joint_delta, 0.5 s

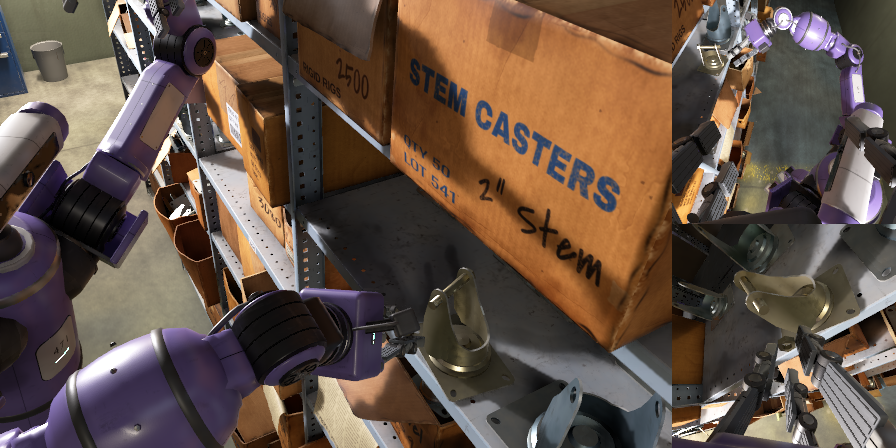R joints 117 63 -78 81 -46 56 40, 632 10 85, 29 74 -61, 15 -67 -73, 16. L joints 157 91 -52 90 -42 107 -129, 194 191 379, 51 -60 -61, -52 -78 34, 128. Torso joints 538. Camera 723 -506 643, -24 76 -60, 95 30 0

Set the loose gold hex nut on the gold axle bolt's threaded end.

R420524608525442442123496 L499501500500500500499500
